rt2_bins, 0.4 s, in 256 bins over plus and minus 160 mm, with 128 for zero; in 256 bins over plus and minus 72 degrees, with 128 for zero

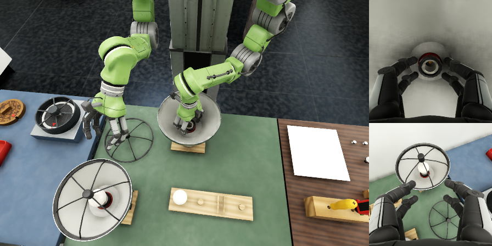R 479 -245 340, 62 -25 -74, -38 -93 0, 57, tips 18 -37 146, 18 36 147, -18 36 147, -18 -36 147. L 301 -1 167, 0 0 -100, -81 59 0, 52, tips 19 34 146, 18 -34 147, -18 -34 146, -18 33 146. Base. Camera 697 40 890, -48 -7 -88, -12 99 -2

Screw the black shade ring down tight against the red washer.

0 128 128 128 128 128 128 138 128 128 128 128 128 128 128 128 128 128 128 128 128 128 125 128 128 152 149 128 128 128 128 128 128 128 128 128 128 128 128 128 128 128
